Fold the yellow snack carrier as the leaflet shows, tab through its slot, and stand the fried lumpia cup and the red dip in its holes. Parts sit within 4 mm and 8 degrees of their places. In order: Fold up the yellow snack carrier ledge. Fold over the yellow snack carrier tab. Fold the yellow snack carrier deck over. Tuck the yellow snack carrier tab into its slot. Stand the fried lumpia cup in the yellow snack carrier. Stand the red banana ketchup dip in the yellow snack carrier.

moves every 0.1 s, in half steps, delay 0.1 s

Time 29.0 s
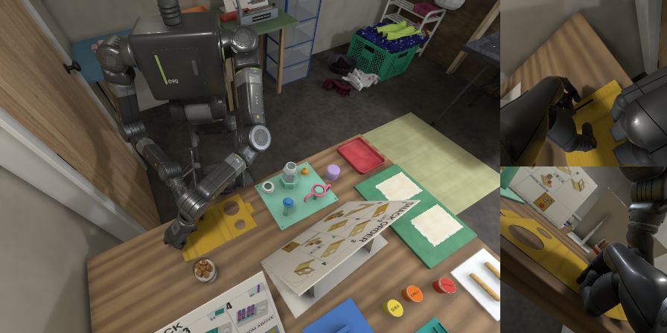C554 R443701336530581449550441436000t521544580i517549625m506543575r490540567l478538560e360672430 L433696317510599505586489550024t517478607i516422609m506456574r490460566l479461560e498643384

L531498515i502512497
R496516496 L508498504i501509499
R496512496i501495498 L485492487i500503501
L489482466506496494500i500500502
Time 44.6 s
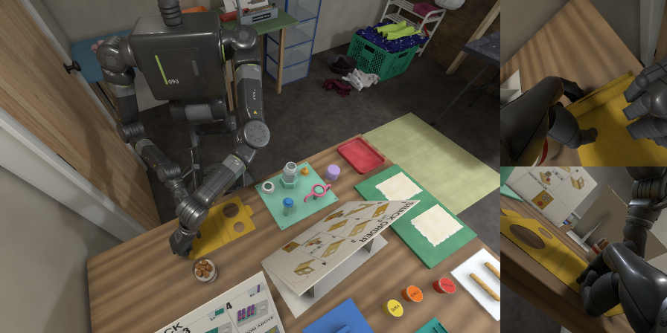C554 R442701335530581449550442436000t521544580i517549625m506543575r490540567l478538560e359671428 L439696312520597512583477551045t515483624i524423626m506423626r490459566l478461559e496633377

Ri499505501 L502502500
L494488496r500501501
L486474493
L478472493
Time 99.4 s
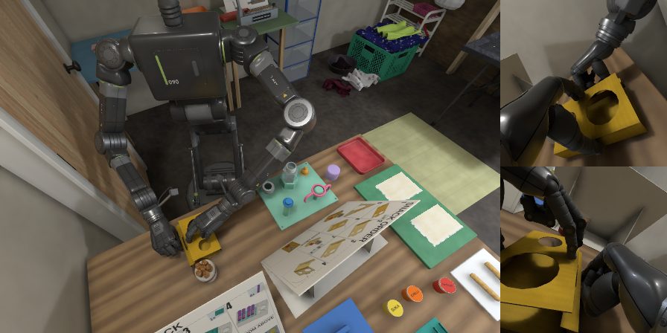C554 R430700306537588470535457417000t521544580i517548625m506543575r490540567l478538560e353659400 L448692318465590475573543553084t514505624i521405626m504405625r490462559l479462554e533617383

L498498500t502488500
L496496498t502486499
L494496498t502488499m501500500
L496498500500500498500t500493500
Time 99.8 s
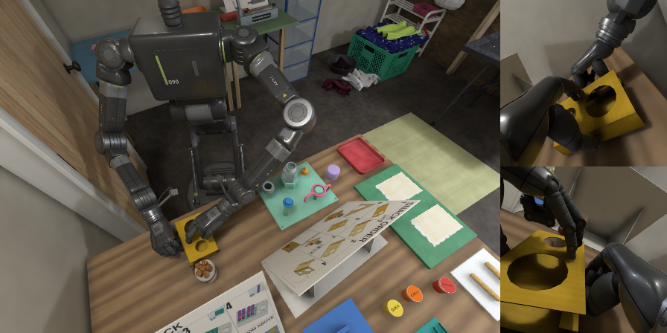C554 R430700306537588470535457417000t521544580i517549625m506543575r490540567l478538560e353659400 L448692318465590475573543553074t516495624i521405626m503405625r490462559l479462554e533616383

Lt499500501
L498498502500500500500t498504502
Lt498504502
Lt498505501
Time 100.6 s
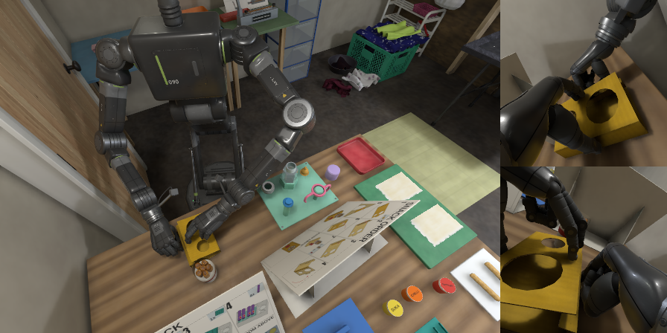C554 R430700306537588470535457417000t521544580i517547624m506543575r490540567l478538560e353659400 L448692318466591475573542553084t513505624i521405626m504405625r490462559l479462554e533617383

Lt502501499
Ri500502501 Lt501502499
Ri499504502 Lt501501499
hold
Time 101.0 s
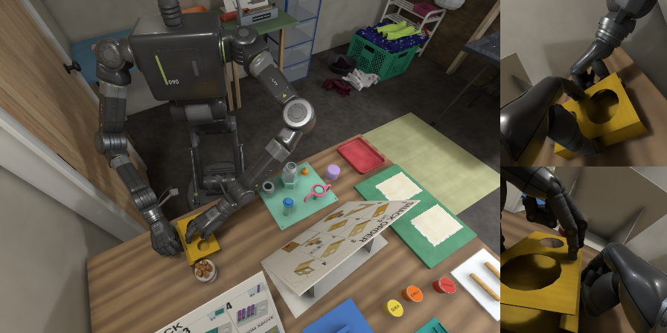C554 R430700306537588470535457417000t521544580i517549625m506543575r490540567l478538560e353659400 L448692318466591475573542553086t515506623i521405626m504405625r490462559l479462554e533617383

Ri500498499 Lt499500500
L500498502502500498500
hold
hold
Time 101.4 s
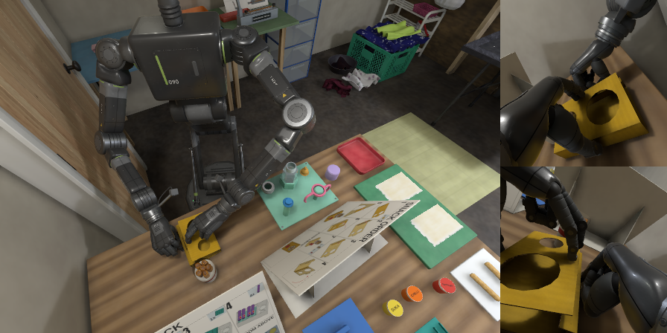C554 R430700306537588470535457417000t521544580i517546624m506543575r490540567l478538560e353659400 L448692318466591476573542554086t514507623i521405626m504405625r490462559l479462554e533616383

hold
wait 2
Ri499503501
hold
Ri499504501 L502498502
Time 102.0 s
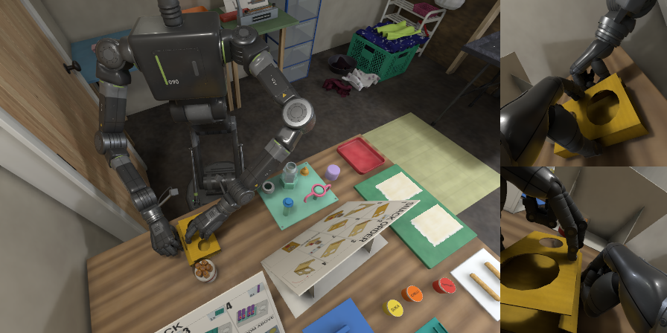C554 R430700306537588470535457417000t521544580i517546624m506543575r490540567l478538560e353659400 L448692318467591476574541554086t514507623i521405626m504405625r490462559l479462554e533616382

hold
Ri500502501
hold
hold
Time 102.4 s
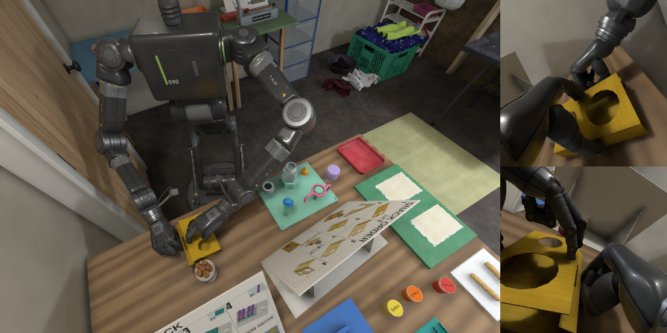C554 R430700306537588470535457417000t521544580i517548625m506543575r490540567l478538560e353659400 L448692318467591476574541554086t514507623i521405626m504405625r490462559l479462554e533615382

R502498504i499500500
Ri500499500
hold
Lt501498500
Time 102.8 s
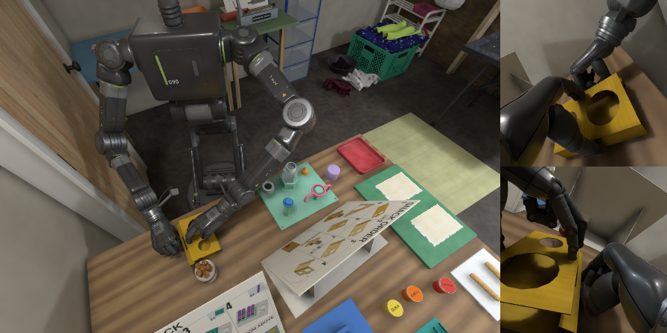C554 R430700306537588470535457417000t521544580i517548625m506543575r490540567l478538560e353659400 L448692318467591476574541554086t514507623i521405626m504405625r490462559l479462554e533615382

hold
Lt501498500
hold
Ri500499500
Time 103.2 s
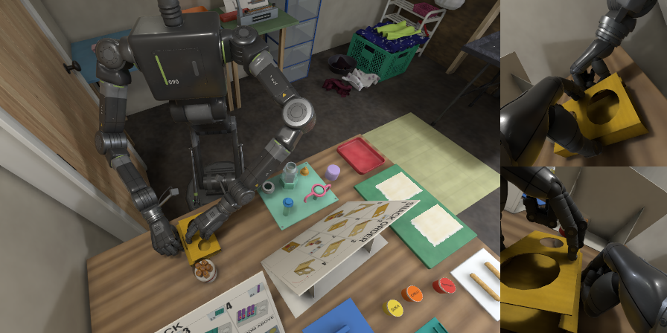C554 R430700306537588470535457417000t521544580i517548625m506543575r490540567l478538560e353659400 L448692318467591476574541554085t515505623i521405626m504405625r490462559l479462554e533615382

hold
L498498502
L498498502502500498500
L498498502502500496500
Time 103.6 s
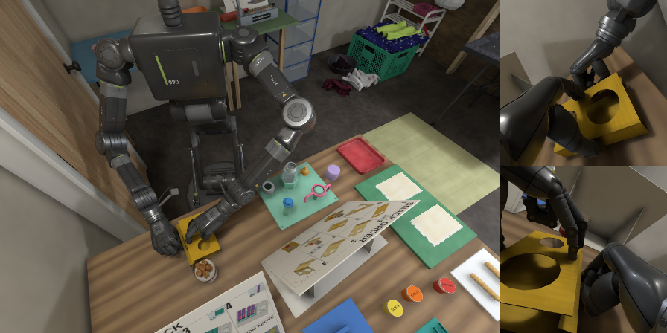C554 R430700306537588470535457417000t521544580i517547624m506543575r490540567l478538560e353659400 L448692318467591476574541554085t515505623i521405626m504405625r490462559l479462554e533615382

L496500500504500494500
L498502500506500492500
Ri500501500
hold
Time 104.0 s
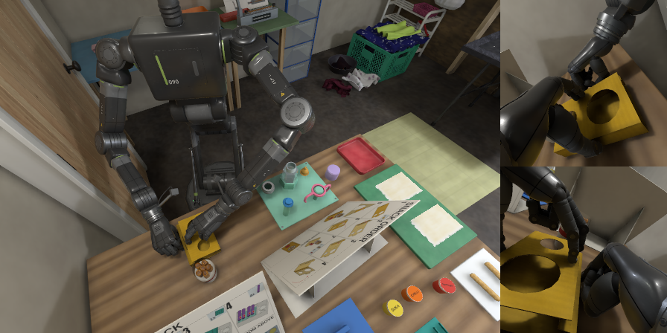C554 R430700306537588470535457417000t521544580i517547624m506543575r490540567l478538560e353659400 L448693318471593479576536555084t515505623i521405626m504405625r490462559l479462554e531614381

Ri499502501 Lt500499500m499501500
hold
Ri499503501 L498498502502500498500
Ri500501500 L494500502504500494500t500498500
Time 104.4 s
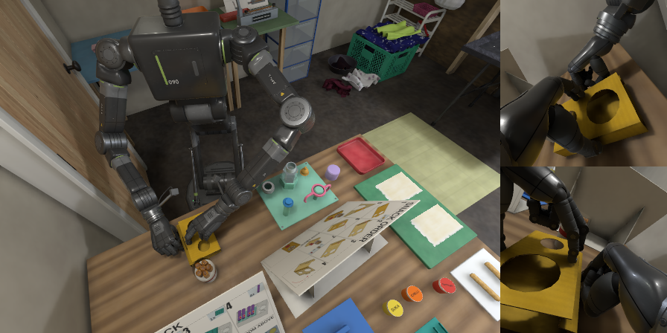C554 R430700306537588470535457417000t521544580i517548625m506543575r490540567l478538560e353659400 L448693318471594479576535555084t515505623i521405626m504405625r490462559l479462554e531613381

L492502498508500490500m501500501
Ri500499500 L494504498509500488500m501500500
Rt499500500i500498500 L494502496509500488500
Ri500497499 L492504502509500488500
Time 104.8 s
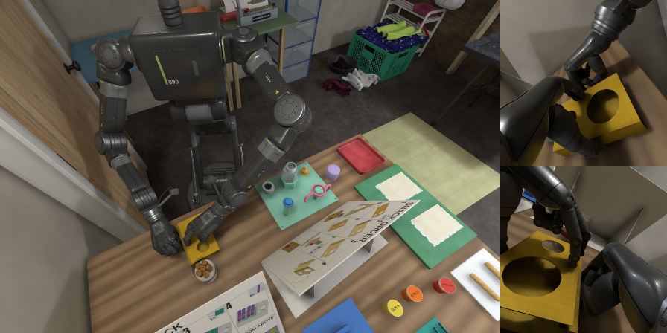C554 R430700306537588470535457417000t521544580i517549625m506543575r490540567l478538560e353659400 L447694317477596484578528557083t515504623i521405626m504405626r490462559l479462554e527609377

Ri500499500 L496502498509500488500t501499500
L498502498507500488500
L500502498506500490500m499500501
R502498502
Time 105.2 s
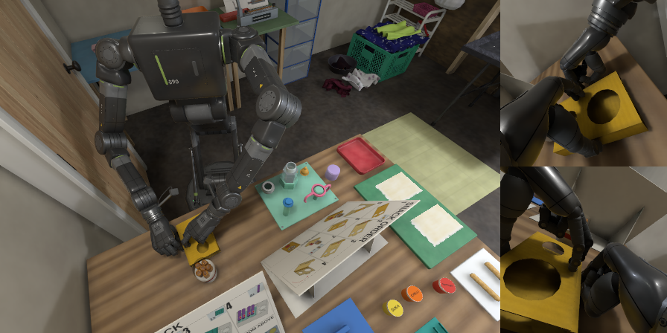C554 R430700306537588470535457417000t520544580i517548625m506543575r490540567l478538560e353659400 L446694317486598490580517558083t516504623i521405626m505406624r490462559l479462554e515596371

L502504504504500496500m498500502e488494497
L502506504t499499500m497500502e494502498
Le494502498
Le492498498
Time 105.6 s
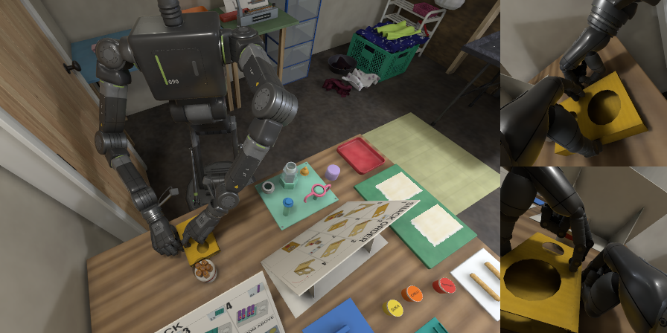C554 R430700306537588470535457417000t520544580i517548625m506543575r490540567l478538560e354659400 L446694317487599491580516558083t516504623i521405626m504406625r490462559l479462554e512594370

hold
hold
L504506506500498500500
Ri500498499 L504506508498498502500
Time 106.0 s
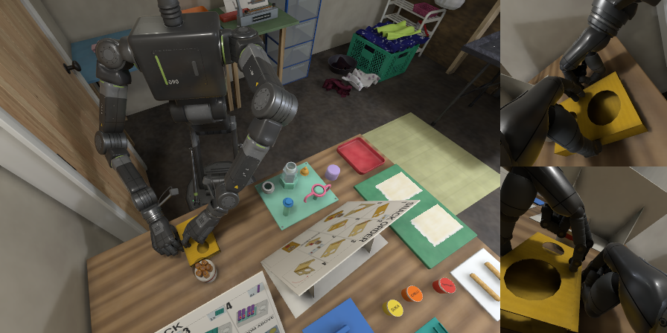C554 R430700306537588470535457417000t520544580i517549625m506543575r490540567l478538560e354659400 L446694317487599491580516558082t515504623i521405626m503406626r490462559l479462554e512594370

R498498500 L507502512494500510500
R494496498i500497499 L511496512489500515500t501499500m502500499l500501500
R490482494i500498500 L515484511m504499498
R490464494i500501500 L518470509m502500499
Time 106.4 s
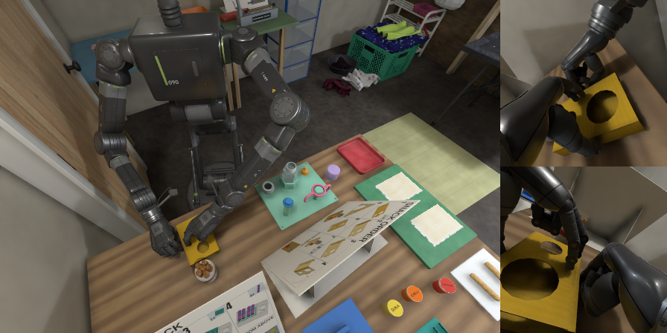C554 R429700306537588470535457417000t520544580i517547624m506543575r490540567l478538560e353659400 L447694318480597485578525557082t515503623i521405626m503406626r490462559l479462554e524605375

R492438496 L506442506500500500500
R494422498 L502426504
R498442502t501500500i500502501 L498442504
R500478502
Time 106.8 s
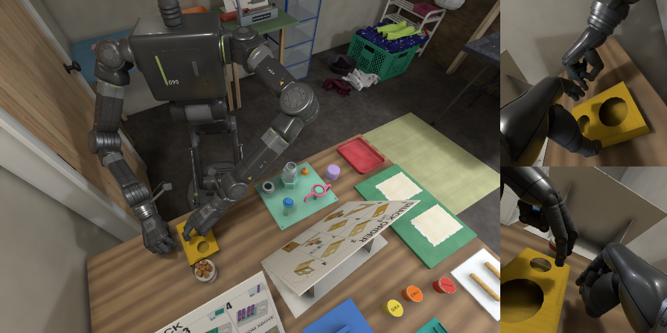C554 R428687305537588470535457417000t520544580i518545624m506543575r490540567l478538560e349656398 L449682318480597485578525557082t515503623i521405626m505406625r490462559l479463554e530600378

hold
hold
Ri499501500
Rt499501508i499509503m500500504
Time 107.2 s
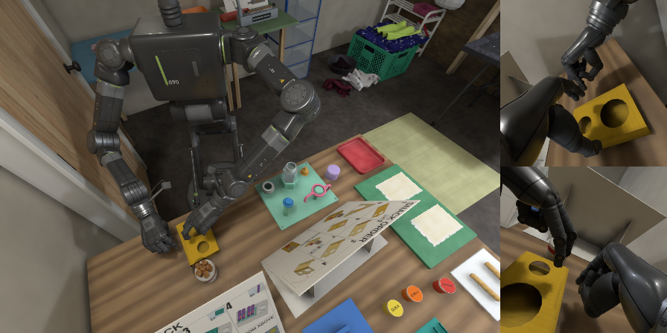C554 R428686305537588470535457417000t521544580i518547624m506543575r490540567l478538560e349655397 L449681319480597485578525557082t515503623i521405626m505406625r490462559l479463554e531598378

Rt498492529i499523504m499505522
Rt495468542i501543503m499522541
Rt495449532i505549498m501555543l501500500
Rt497456513i505532497m501552526
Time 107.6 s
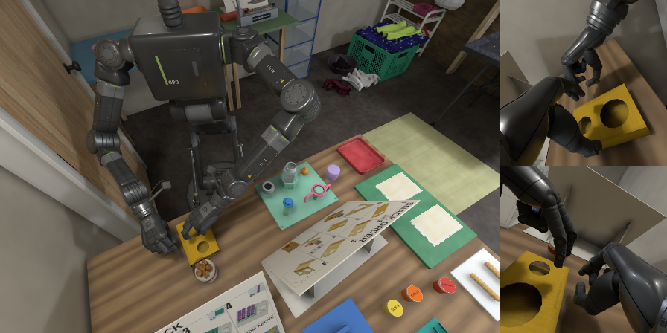C554 R428686305537588470535457417009t519535611i517568629m505549600r490540567l478538560e349655397 L449681319480597485578525557082t515503623i521405626m505406625r490462559l479463554e531598378

Rt499474499i504520495m501535507
Ri503510497m501516499
Rt500495499l501501500
hold
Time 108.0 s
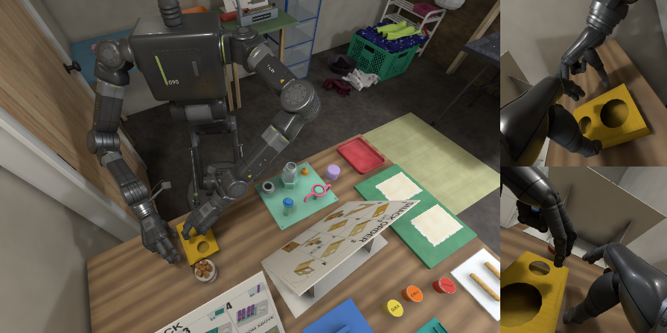C554 R428686305537588470535457417096t515489623i523601626m506604625r490540566l478538560e349655397 L449681319480597485578525557082t515503623i521405626m505406625r490462559l479463554e531598378

Rm500501500
hold
R500486502504504498500t500501500i500501500m500499500 L502488504500496502500
R502464500510510492500t500508502i500498501m500495501r500500499l500500499 L514466505498488508500
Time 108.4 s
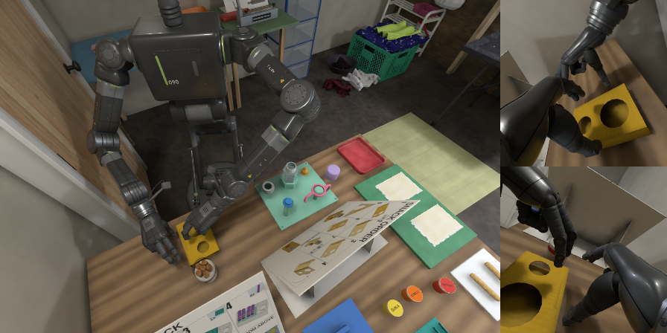C554 R428686305537588470534457416096t516487623i523603625m507606625r490540567l479539560e349655397 L449681319480597485578525557082t515503623i521405626m505406625r490462559l479463554e531598378

R508440494515516487500t499502500i501500500m500498500l500499500 L538452508495478514500
R517424487519520485500t499501501m500498500e527492475 L567450511493472518500
R531422477521524483500t500499500i500501499e544488464 L585458512493468518500
R540434464521526483500l500501500 L591468512493468518500
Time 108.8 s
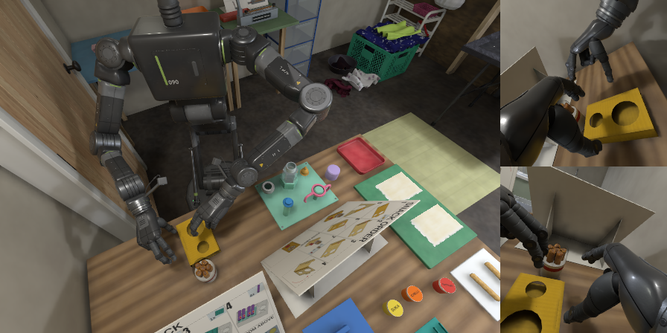C554 R430675303542587475522464410096t515491624i524601626m507603625r490540566l479539560e352655395 L456673320474594480567533566082t515503623i521405626m505406625r490462559l479463554e544609389

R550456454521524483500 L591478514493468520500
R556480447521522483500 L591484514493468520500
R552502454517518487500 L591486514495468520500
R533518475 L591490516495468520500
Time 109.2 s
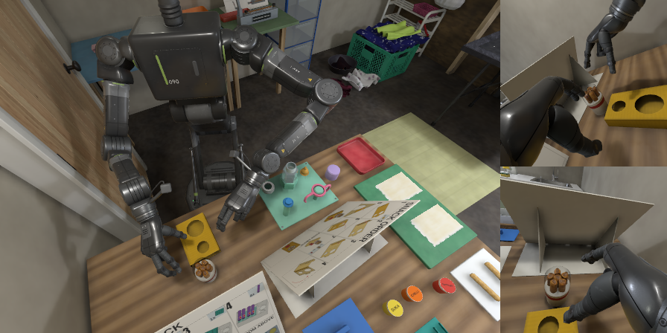C554 R442666293550585482500479402094t515491624i523598627m507603625r490540566l478539560e367652386 L478667322467588467541545579082t515503623i521405626m504406625r490462559l479463554e557619409

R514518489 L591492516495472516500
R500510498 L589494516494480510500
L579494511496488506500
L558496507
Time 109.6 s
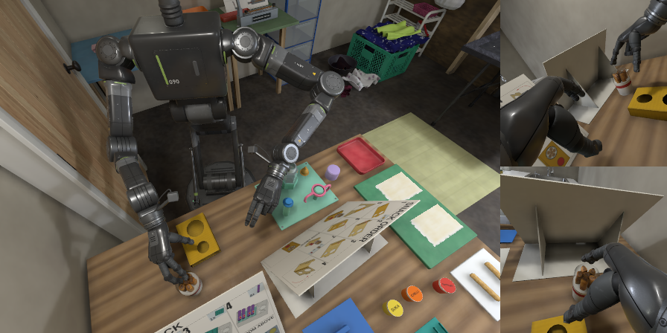C554 R445669290550585482497481402094t515491624i523598627m507603625r490540566l478539560e374651384 L497666324464583458522552583082t515503623i521405626m504406625r490462559l479463554e563623426

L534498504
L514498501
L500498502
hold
